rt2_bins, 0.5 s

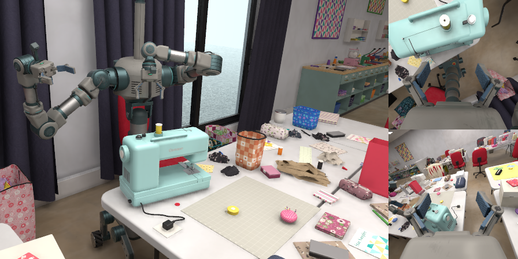R 357 -477 550, 89 45 -7, 42 -87 -27, 96. L 331 -105 426, 27 -9 -96, -32 -95 0, 96. Base. Camera 1610 -759 793, -77 55 -33, 56 83 7

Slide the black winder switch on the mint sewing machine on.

1 128 128 128 128 128 128 0 128 128 128 128 128 128 1 128 128 128
